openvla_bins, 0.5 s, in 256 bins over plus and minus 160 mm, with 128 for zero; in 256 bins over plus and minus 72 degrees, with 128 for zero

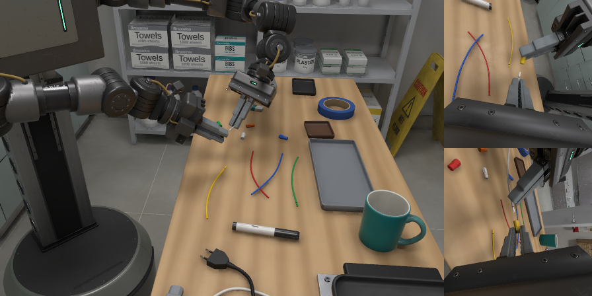R -2 -31 958, 86 39 34, 52 -67 -53, 10. L 34 -63 1014, -46 89 0, -87 -45 22, 3. Camera 587, 0 -84 -54

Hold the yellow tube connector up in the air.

128 128 128 128 128 128 0 169 139 145 130 126 93 1
